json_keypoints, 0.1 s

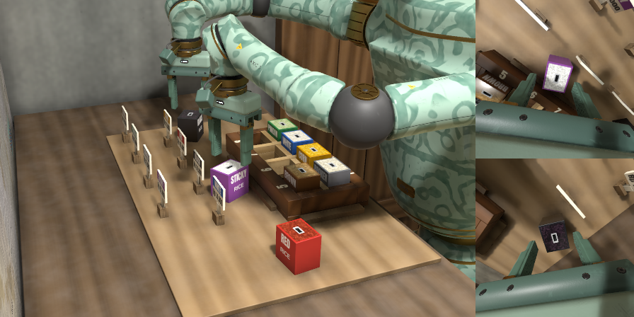R 518 -364 92, 0 0 -100, 84 -54 0, 62. L 529 -64 96, -1 1 -100, 46 -89 -1, 63. Base. Camera 865 855 541, -32 -85 -42, -93 36 -1
{"right": {"points": [517.9, -364.1, 212.1, 482.9, -341.8, 92.2, 552.1, -386.3, 92.0]}, "left": {"points": [529.6, -64.7, 215.7, 547.9, -100.4, 95.3, 509.5, -27.1, 96.1]}, "base": [0.0, 0.0, 0.000]}

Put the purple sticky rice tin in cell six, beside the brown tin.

{"right": {"points": [517.8, -364.0, 212.2, 482.8, -341.7, 92.4, 552.0, -386.2, 92.1]}, "left": {"points": [530.5, -66.2, 212.2, 550.2, -102.2, 92.1, 511.1, -29.3, 92.4]}, "base": [0.1, 0.0, 0.000]}
